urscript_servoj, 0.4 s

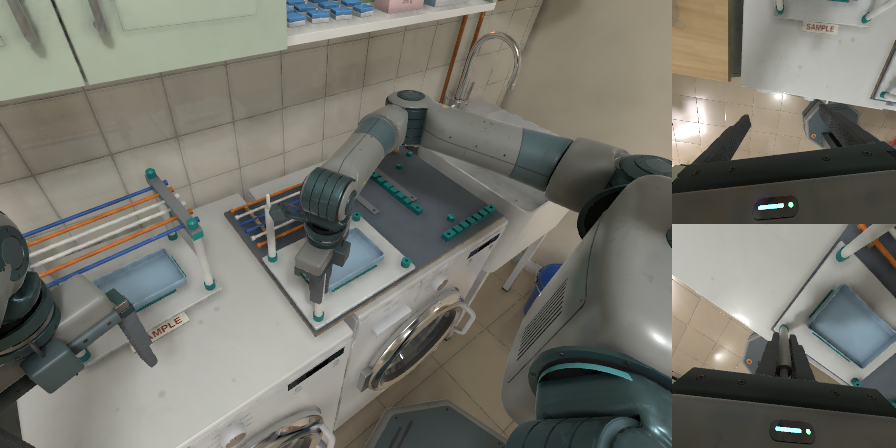R joints 85 9 -87 111 -95 93 90, 473 63 119, 2 0 -100, 19 -98 0, 18. L joints 115 67 -102 107 -78 98 -140, 532 435 264, 0 0 -100, 0 -100 0, 128. Torso joints 730. Base. Camera 232 421 736, 37 -61 -70, -81 -58 7
servoj([1.4863, 0.1626, -1.5217, 1.9304, -1.6573, 1.6310, 1.5713]) # right
rq_move(219) # right
servoj([2.0035, 1.1684, -1.7719, 1.8637, -1.3538, 1.7106, -2.4467]) # left
rq_move(0) # left
set_torso([0.730])
set_base([0.000, 0.000, 0.0000])

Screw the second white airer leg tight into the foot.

servoj([1.4668, 0.1605, -1.4995, 1.9229, -1.6573, 1.6507, 2.1438]) # right
rq_move(230) # right
set_base([0.000, 0.000, 0.0001])
